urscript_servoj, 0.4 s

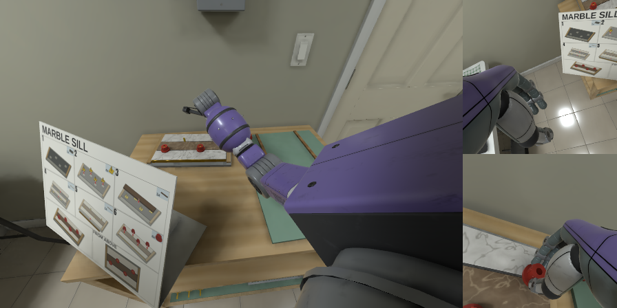R joints 68 28 -1 80 -6 -97 51, 587 -460 55, 0 1 -100, 41 -91 0, 17, tips 15 30 124, 24 62 125, 6 62 124, -10 42 56. L joints 150 28 -80 34 90 -115 -19, 558 293 435, -37 20 -91, -79 44 42, 30, tips 15 -24 125, 23 -69 125, 6 -69 125, -10 -40 66. Torso joints 392. Base. Head -49 41. Camera 154 -62 459, 50 -56 -66, -75 -66 0
servoj([1.1792, 0.4871, -0.0137, 1.3903, -0.1098, -1.6989, 0.8872]) # right
rq_move(211) # right
set_thumb([0.015, 0.030, 0.124]) # right
set_index([0.024, 0.062, 0.125]) # right
set_middle([0.006, 0.062, 0.124]) # right
set_ring([-0.010, 0.042, 0.056]) # right
servoj([2.6205, 0.4856, -1.3915, 0.5975, 1.5735, -2.0074, -0.3348]) # left
rq_move(176) # left
set_thumb([0.015, -0.024, 0.125]) # left
set_index([0.023, -0.069, 0.125]) # left
set_middle([0.006, -0.069, 0.125]) # left
set_ring([-0.010, -0.040, 0.066]) # left
set_torso([0.392])
set_base([0.000, 0.000, 0.0000])
set_head([-0.8474, 0.7214])

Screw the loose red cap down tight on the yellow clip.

servoj([1.4847, 0.3294, -0.0132, 0.8755, -0.4755, -1.8958, 1.5051]) # right
rq_move(250) # right
set_thumb([0.017, 0.043, 0.120]) # right
set_index([0.022, 0.057, 0.124]) # right
set_middle([0.006, 0.057, 0.123]) # right
set_ring([-0.010, 0.043, 0.056]) # right
servoj([2.6205, 0.4842, -1.3914, 0.5963, 1.5737, -2.0074, -0.3344]) # left
set_middle([0.006, -0.069, 0.126]) # left
set_head([-0.8448, 0.7205])
